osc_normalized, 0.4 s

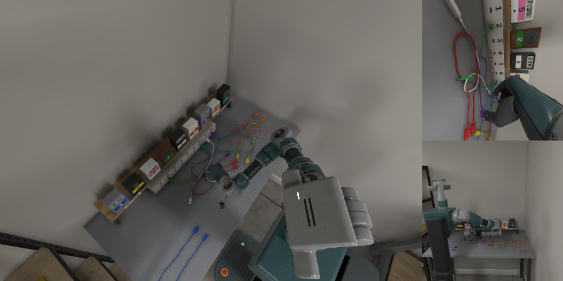R 434 -213 79, 17 -69 -71, 98 22 2, 18, tips 16 24 125, 15 70 126, 7 43 74, -10 40 66, -21 39 60. Base. Camera 173 202 1119, 34 -43 -83, -79 -62 0

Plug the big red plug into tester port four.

[-0.069, -0.616, -0.109, 0.032, 0.005, -0.637, 0.63, 0.000, 0.000, 0.000, 0.000, 0.000, 0.000, 0.000, 0.000, 0.000, 0.000, 0.000, 0.000, 0.000, 0.000, 0.000, 0.000, 0.000, 0.000]
